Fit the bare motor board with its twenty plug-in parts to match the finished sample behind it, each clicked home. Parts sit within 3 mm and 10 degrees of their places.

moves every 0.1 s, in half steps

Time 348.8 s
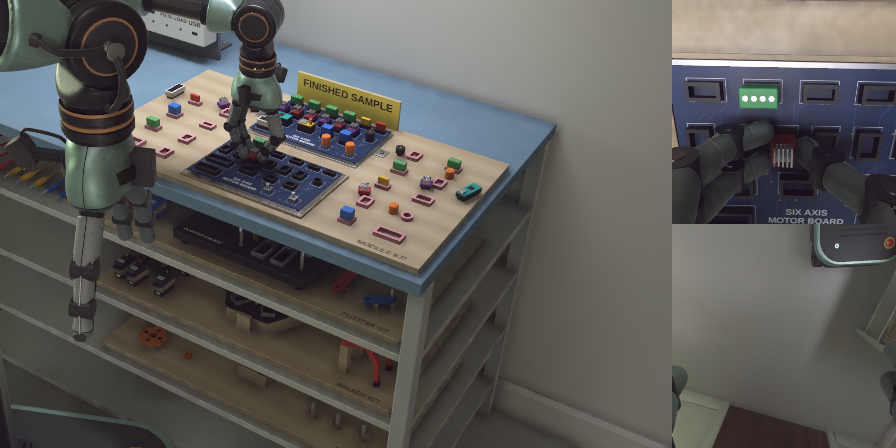C534 R451627420500600500513500599126t500425646i512574647m488574647e386544381 L474688589499600501585501447013t500515646i512485646m488485646e397614601

L499500501t500499500i500501500
L499502501t500501500i500499500m500499500
Lt500502500i500498500m500498500
L499498501t500504500i500496500m500496500
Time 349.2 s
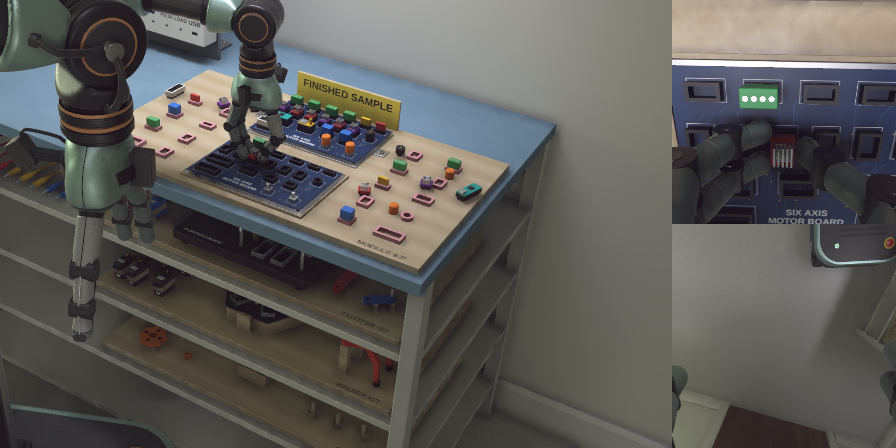C534 R451627420500600500513500599126t500425646i512574647m488574647e386544381 L474688589499600501585501447014t500515646i512484646m488484646e397614601

L499484501
L497468503501500501500t500504500m500496500
L489464506505500507500t500504500i500501500m500499500
L479472511509500514500t500502500i500501500
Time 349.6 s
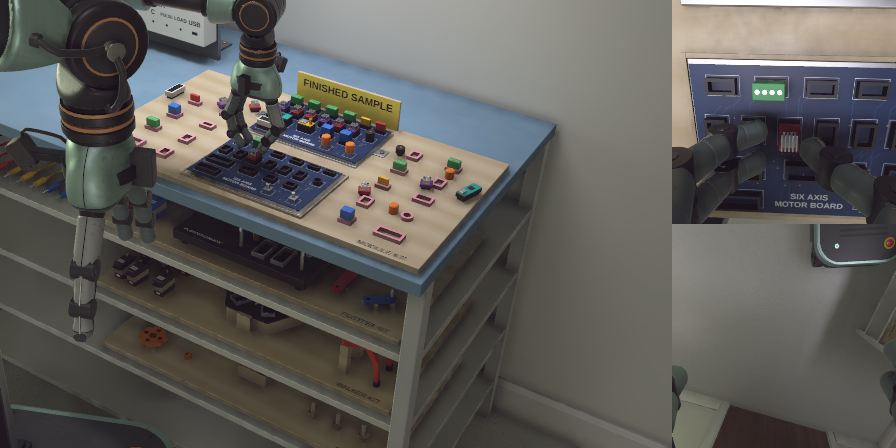C534 R451627420500600500513500599126t500425646i512574647m488574647e386544381 L473683590496600503585505447022t500520646i512481646m488481646e397614602

L478488513509500514500
L481500512506500511500
L489508509
L496512504t500499500
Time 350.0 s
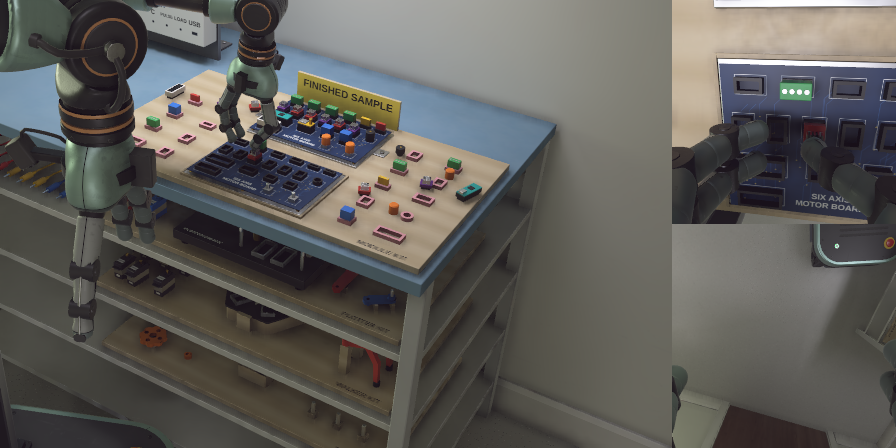C534 R451627420500600500513500599126t500425646i512574647m488574647e386544381 L470683592490599506584512447021t500520645i512482646m488481646e398614602

L499520501
L499528501
L497528503t500503501
Lt500506503
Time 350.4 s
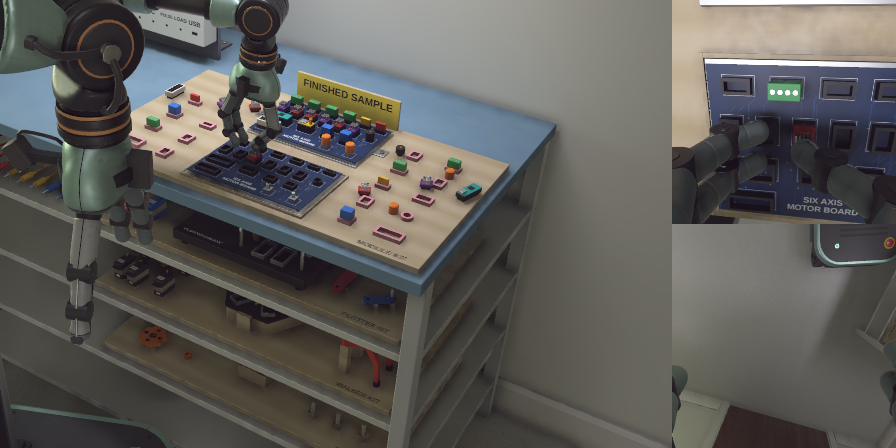C534 R451627419500600500513500599126t500425646i512574647m488574647e386544381 L471684591492599506584510447014t500513642i512482646m488481646e399614601

Lt500509504
Lt500511505
L490518508t500506505i500504500m500504500
L493502505501500501500t500504503i500503499m500503499
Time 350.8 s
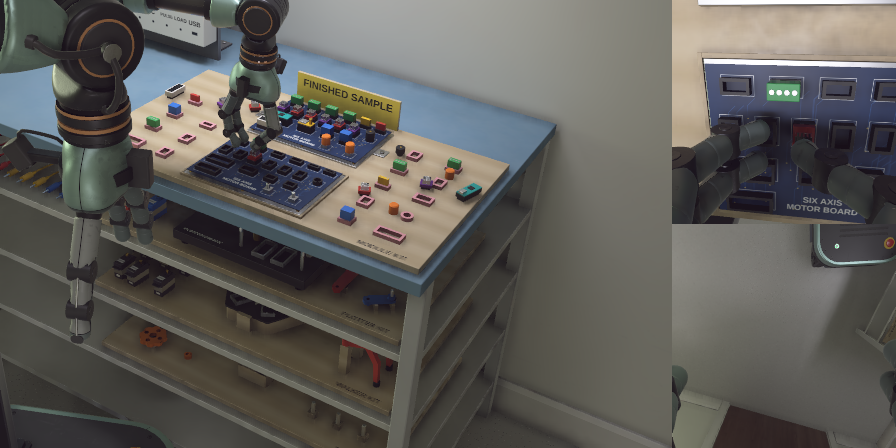C534 R451627420500600500513500599126t500425646i512574647m488574647e386544381 L471684591492599506584510447013t500513642i512483646m488483646e399614601

L501488501500500500500t500494499i500510497m500510497
L520480496499508499500t500481492i500518493m500518493
L542476489499518499500t500478489i500518493m500518493
L567482479497530497500t500487494i500512496m500512496
